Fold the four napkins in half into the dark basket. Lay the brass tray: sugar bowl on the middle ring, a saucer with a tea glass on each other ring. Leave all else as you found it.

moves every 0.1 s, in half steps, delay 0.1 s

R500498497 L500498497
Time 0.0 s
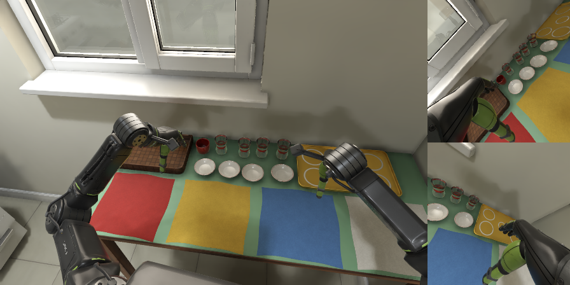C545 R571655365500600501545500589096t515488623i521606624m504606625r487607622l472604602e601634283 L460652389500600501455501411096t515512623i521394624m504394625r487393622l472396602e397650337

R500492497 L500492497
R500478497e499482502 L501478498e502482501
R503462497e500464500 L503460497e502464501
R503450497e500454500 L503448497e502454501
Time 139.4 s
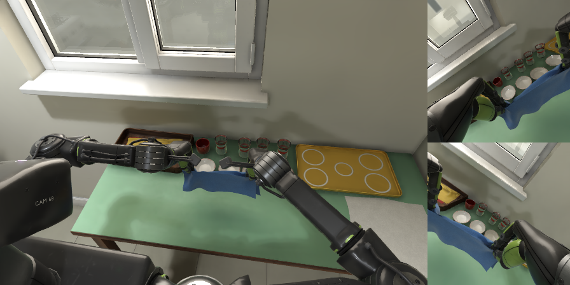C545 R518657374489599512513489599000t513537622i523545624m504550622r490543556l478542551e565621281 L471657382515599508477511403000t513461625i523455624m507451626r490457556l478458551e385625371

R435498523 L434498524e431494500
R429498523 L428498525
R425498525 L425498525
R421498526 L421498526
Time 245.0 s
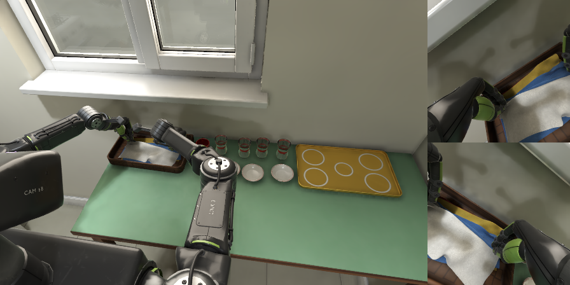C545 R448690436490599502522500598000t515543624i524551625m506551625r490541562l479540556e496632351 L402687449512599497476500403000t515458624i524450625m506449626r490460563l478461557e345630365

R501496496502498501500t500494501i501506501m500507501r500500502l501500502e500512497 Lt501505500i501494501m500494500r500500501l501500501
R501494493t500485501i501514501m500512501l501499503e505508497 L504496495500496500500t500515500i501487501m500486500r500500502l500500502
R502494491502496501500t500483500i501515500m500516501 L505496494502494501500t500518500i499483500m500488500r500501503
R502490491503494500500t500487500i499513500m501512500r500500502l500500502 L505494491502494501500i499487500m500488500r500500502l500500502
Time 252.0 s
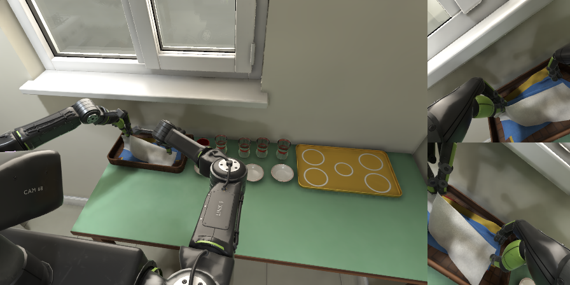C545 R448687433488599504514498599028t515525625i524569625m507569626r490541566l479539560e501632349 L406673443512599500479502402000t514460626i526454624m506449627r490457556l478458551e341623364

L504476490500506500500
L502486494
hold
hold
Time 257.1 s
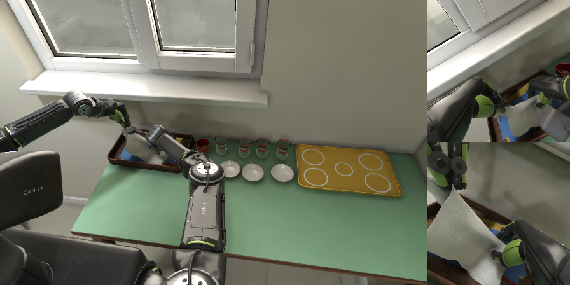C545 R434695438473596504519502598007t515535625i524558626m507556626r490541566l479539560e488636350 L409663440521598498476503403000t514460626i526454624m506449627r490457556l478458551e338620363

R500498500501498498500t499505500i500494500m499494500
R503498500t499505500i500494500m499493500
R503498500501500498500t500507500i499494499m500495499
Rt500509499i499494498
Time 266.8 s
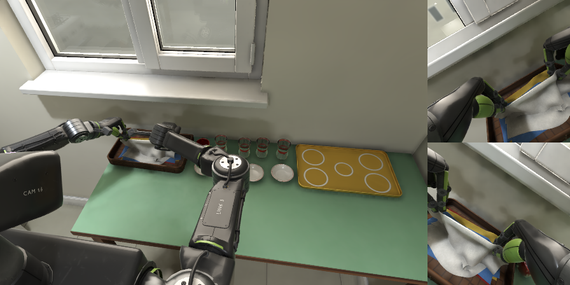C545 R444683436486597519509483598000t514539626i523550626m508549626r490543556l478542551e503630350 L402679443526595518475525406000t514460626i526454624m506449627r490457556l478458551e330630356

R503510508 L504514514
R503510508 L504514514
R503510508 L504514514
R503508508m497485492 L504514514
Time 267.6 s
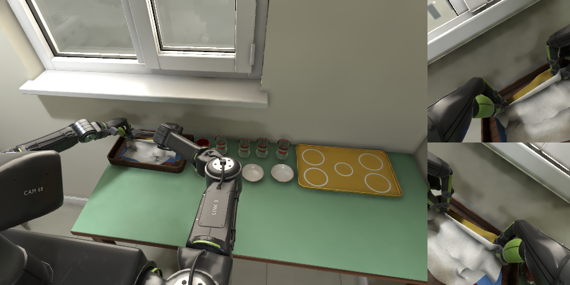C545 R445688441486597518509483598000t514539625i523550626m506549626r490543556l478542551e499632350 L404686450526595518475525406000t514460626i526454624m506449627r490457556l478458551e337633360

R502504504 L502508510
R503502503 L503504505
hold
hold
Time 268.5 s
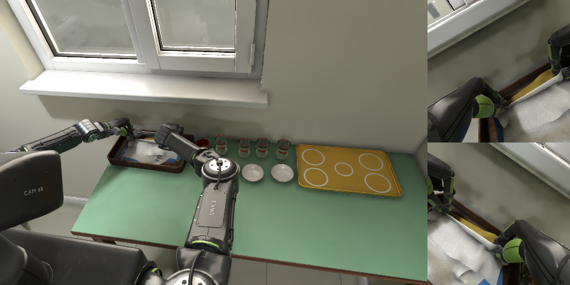C545 R445689443486597519510483598000t514539625i523550626m506549626r490543556l478542551e497633350 L405688453526595518475525406000t514460626i526454624m506449627r490457556l478458551e340634361

R503502505492500501500 L503502503490500502500
R503504505489500501500 L503504503489500504500e522486514
R503504503490500502500 L502502501492500503500
R503502500493500502500 L502502501493500502500
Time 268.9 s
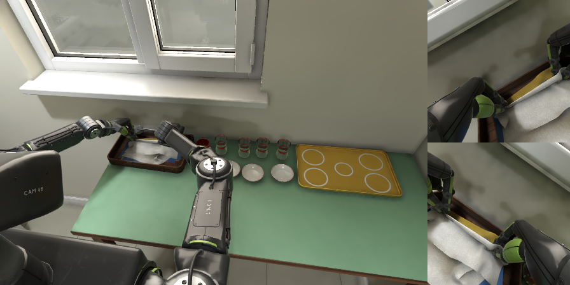C545 R445691444486598512510489599000t514539625i523550626m506549626r490543556l478542551e492632351 L405690454525596511475517405000t514460626i526454624m506449627r490457556l478458551e343632363

hold
hold
hold
L501496496
R501498498t504527488i497488495m499488492r500500501 Lt503471488i495508496m499513492r500500501
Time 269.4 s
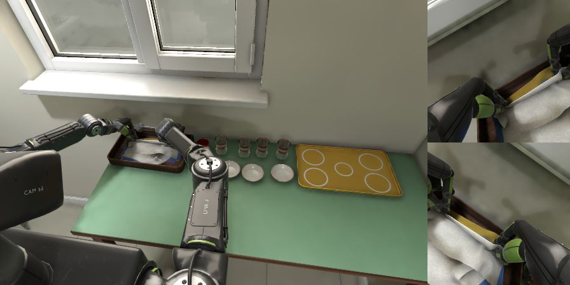C545 R445692444485598509510493599000t514539625i523550626m506549626r490543556l478542551e490632351 L405690454524597508475514404000t514460626i526454624m506449627r490457556l478458551e345632364

R503498500500500500500t502513494i499498498m500499496r500499504l500499501 L501496498t502487495i497499500m500502496r500501504l501501503
R503496500t501496499i500510501m501512500r500498508l501499504 L502496501t501505498i499488501m501490498r500502508l501503505
R503494500t501489500i500514501m501515500r500498505l501498505 L503496503t501513499i499485501m502485500r500501506l500502504
R502494501t500487500i500515500m500514500 Lt501516499i499485500m501487500
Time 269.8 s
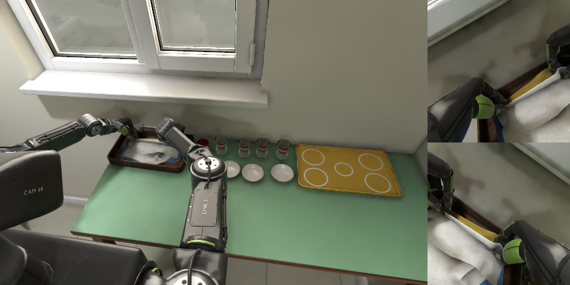C545 R446692445485599508510493599000t515540624i524553626m506553625r490541560l478541552e489632351 L405690454524597508475514404000t515458625i525448626m505446625r490459560l479460554e345632364

R502496501t500491500i500508499m500507500r500500502 L504496501t500510500i499490500m501493500r500500502l500500502
R502496501t500497500i500502499m500502500r500500502l500500502 L503496503t500503500i499496500m501499500r500500502
R502496501m500499500r500500502 Lr500500502
Rt500501500r500500502l500500502 Lt500499500i500501500m500501500r500500502l501500502
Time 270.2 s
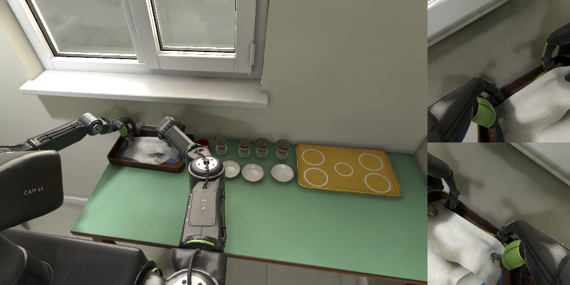C545 R446691446485599508510493599022t515528624i524566625m506566625r490540564l478540557e488632351 L405690455524597508475514404023t515472624i523434626m507434625r490459564l478461557e346632365

Rr500500502
R503496497l500500501 Lr500501501
Ll500500501
Rl501500501
hold
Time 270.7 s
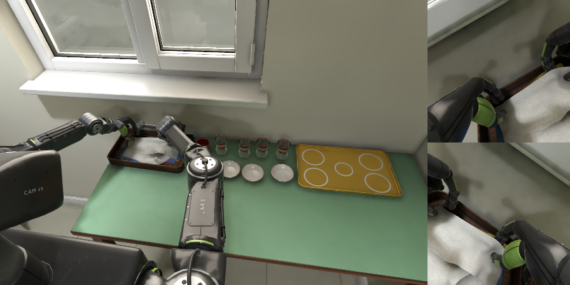C545 R446691447485598509510493599021t515529624i524565625m506565625r490540566l478540559e487632351 L405690456524597508475514404021t515471624i523435626m507435625r490460566l479461559e346632365

R503492500503502497500 L502494501
R503486508508504497500l500499500 L505486507
R504478511512504495500 L505478510
R503474508514504493500 L503476508
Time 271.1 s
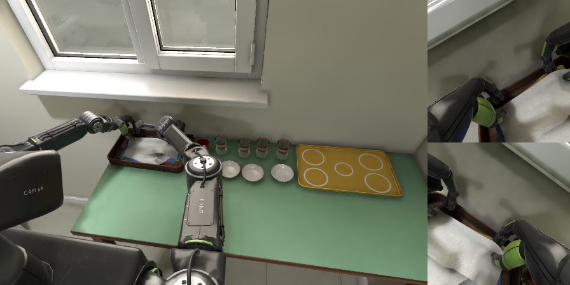C545 R446690448487598513511489599021t515529624i524565625m506565625r490540566l479539559e487631352 L405689457524597508475514404021t515471624i523435626m507435625r490460566l479461560e347632365

R503470503510504495500 L502472501503500500500
R502466494 L500466494507500498500
R503460487503500500500 L498462487510500498500
R506460481 L496462483510500498500
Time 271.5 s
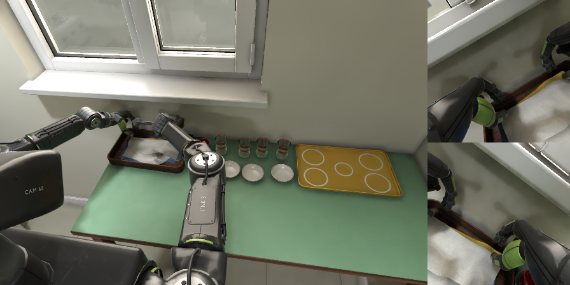C545 R446683449490598518513483598021t515529624i524565625m506565625r490540566l479539559e489629352 L405683458525596511475518405021t515471624i523435626m507435625r490460566l479461560e346630366

R507464480 L496464480508500499500
R506468478497500500500 L494466479
R506474476494500500500 L494470476499498502500
R504476474493500502500 L493474475496498505500
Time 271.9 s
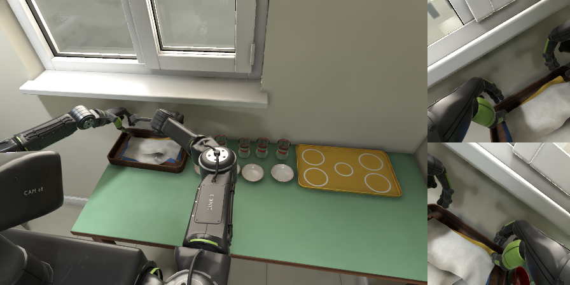C545 R447676445491598518513483598021t515529624i524565625m506565625r490540566l479539559e496624352 L404676454525596516475522406021t515471624i523435626m507435625r490460566l479461560e340627363

R505478473493500502500 L495476472492500506500
R505478470493500502500 L494476468491500508500
R506480468492500501500 L493476465491498508500e489474498
R506482466492500501500 L492480464492498506500
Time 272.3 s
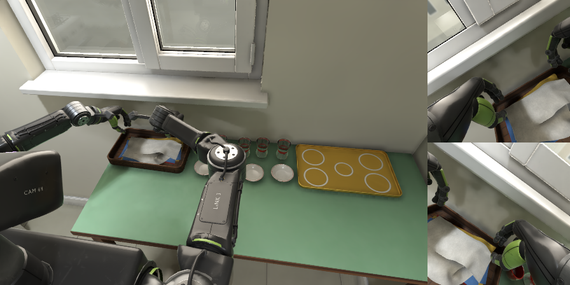C545 R448671439489599513513488598021t515529624i524565625m506565625r490540566l479539559e501621351 L402671448520597511475516404021t515471624i523435626m507435625r490460566l479461560e336624361

R505486464493500502500 L492480464492500506500
R505486464494500500500 L492484464490500505500
R506490466494500500500 L493486462490500505500
R503492466494500500500 L493488462493498505500
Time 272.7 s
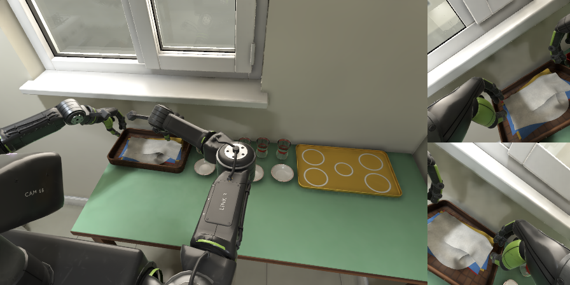C545 R449669432489599508513493599021t515529624i524565625m506565625r490540566l479539559e506619350 L399668440516599504476508403021t515471624i523435626m507435625r490460566l479461560e332620359

R505494467494500500500 L493492465495498506500
R504494469496500502500 L492494466493500505500
R504496477496500502500 L494496473
R502498489
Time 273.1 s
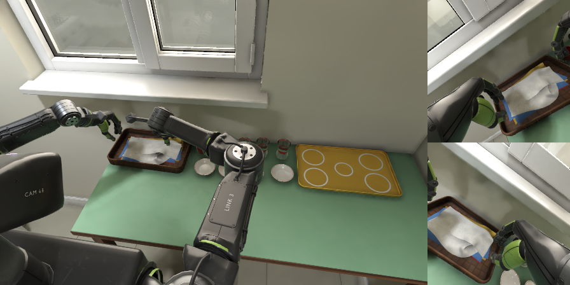C545 R450668425488599505513497599021t515529624i524565625m506565625r490540566l479539559e511618349 L397667433513599500476503403021t515471624i523435626m507435625r490460566l479461560e329618357

hold
hold
hold
R507500498501500498500t500488500i500512500m500512500 L495494488
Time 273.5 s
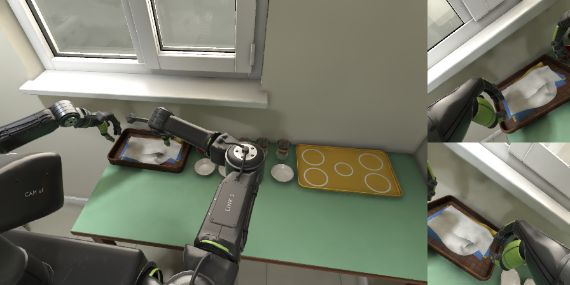C545 R450668425488599504513498599021t515529624i524565625m506565625r490540566l479539559e511618349 L397667432513599500476503403021t515471624i523435626m507435625r490460566l479461560e328618356

R516504500500498497500t500476500i500522500m500520500 L487490478
R523506501500496497500t500474500i500525500m500525500 L481486473
R526508501501496496500i500517500m500518500 L477486469
R529510504500496494500 L472486465
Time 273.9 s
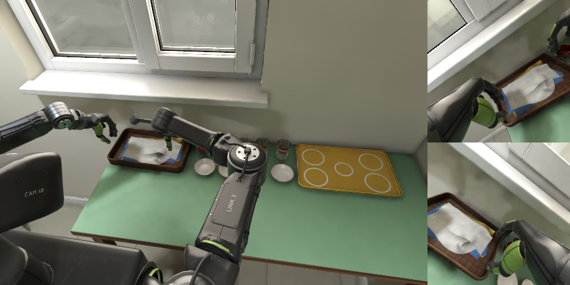C545 R453669426490599504511497599067t515506625i524588626m506587626r490540566l479539559e513618348 L394665428513599500476503403021t515471624i523435626m507435625r490460566l479461560e324618354

R532512506500496494500 L471486461
R535514509501496493500 L469484457
R535514509501496493500 L469484454
R533514511501496493500 L468484451e468486461
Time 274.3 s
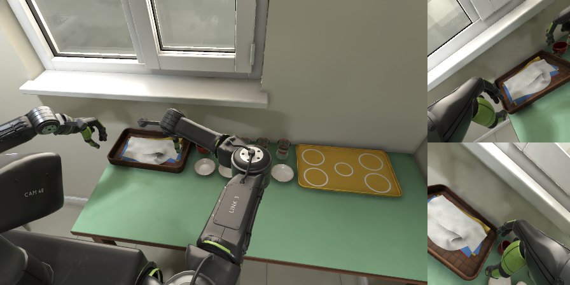C545 R460673428495600504508497600077t515501624i524592626m506593625r490540566l479539559e515619347 L387662419513599500476503403021t515471624i523435626m507435625r490460566l479461560e317617346

R533514513501494493500 L468486448
R534514516501494493500 L470488447
R534516516501496493500 L471490445
R532516518501496493500 L472490447
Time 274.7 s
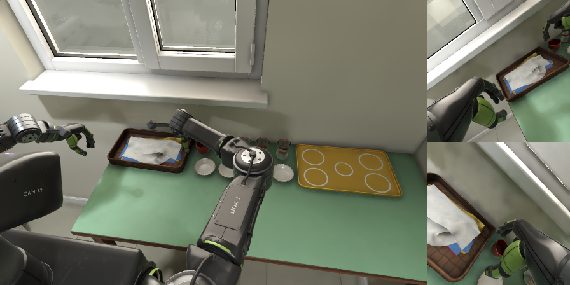C545 R467676431500600504504496600077t515501624i524593626m506593625r490540566l479539559e516620347 L380660408513599500476503403021t515471624i523435626m507435625r490460566l479461560e309615336

R530516518501496493500 L473490449
R528514519502496494500 L474490451
R525514520501496496500 L477492453
R522512517501496496500 L480494456
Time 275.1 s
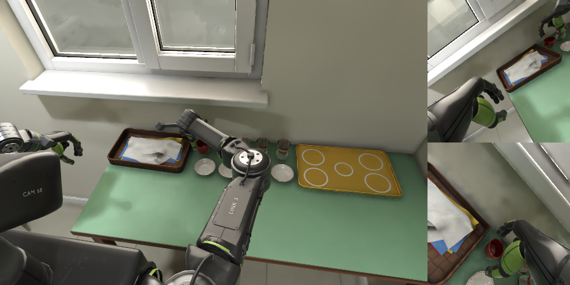C545 R474680436505600505501495600077t515501624i524593626m506593625r490540566l479539559e515622347 L373658398513599500476503403021t515471624i523435626m507435625r490460566l479461560e303614325

R520510517501496496500 L482494460
R518508516501496496500 L485496468
R515506510503498497500 L488496474
R507504504 L496496483
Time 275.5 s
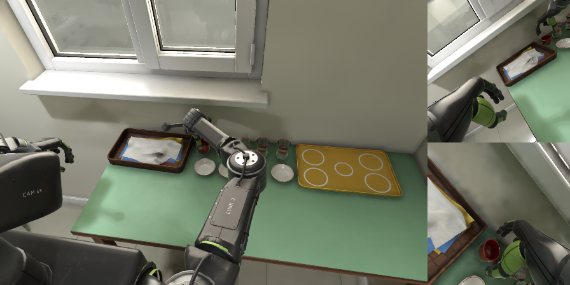C545 R478683440508600505498495600077t515501624i524593626m506593625r490540566l479539559e513623348 L369658390513599500476503403021t515471624i523435626m507435625r490460566l479461560e300614316

hold
R501498498 L501498498
hold
hold
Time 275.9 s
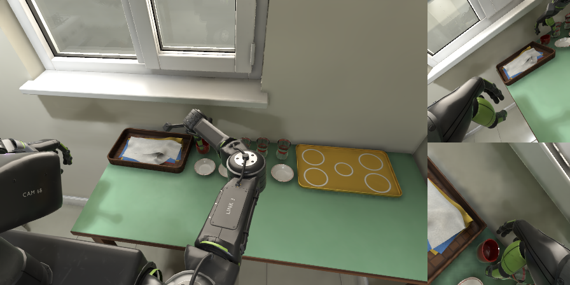C545 R478683440509599506498495600077t515501624i524593626m506593625r490540566l479539559e513624348 L369658389513599500476503403021t515471624i523435626m507435625r490460566l479461560e300614314

hold
R503506497
R503514497
R501524498
R503526500
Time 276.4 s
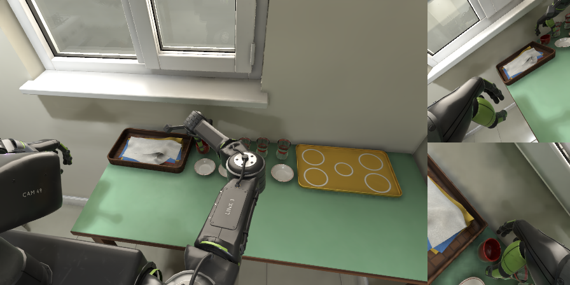C545 R478686440508599506498495600077t515501624i524593626m506593625r490540566l479539559e512625348 L369658389513599500476503403021t515471624i523435626m507435625r490460566l479461560e300614314

R504528498
R504528498
R501524498
R501516498
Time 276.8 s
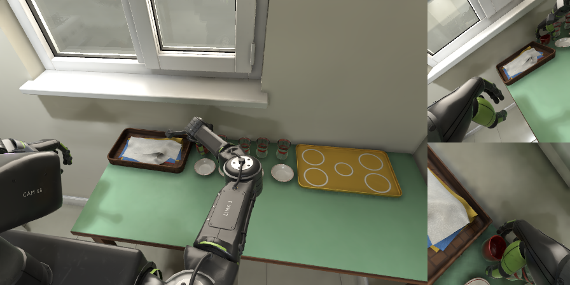C545 R479693441508599506498495600077t515501624i524593626m506593625r490540566l479539559e511628348 L369658389513599500476503403021t515471624i523435626m507435625r490460566l479461560e300614314

R501508496
hold
R501498498
hold
